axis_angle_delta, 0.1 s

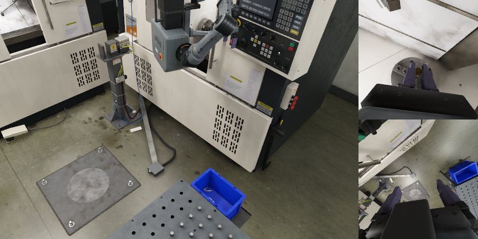R 346 -186 840, 0 0 -100, 0 -100 0, 94. L 674 579 531, 18 86 -48, -63 -27 -73, 18. Base. Camera -588 -1596 1660, 28 68 -68, 93 -37 2

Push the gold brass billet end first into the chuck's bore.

right position: 0.0 0.0 0.0; rotation: 0.96 0.29 -0.05 0.1
left position: -0.2 1.2 0.8; rotation: 0.79 0.17 0.60 3.3; gripper: 0.0
base: 0.0 0.0 0.0
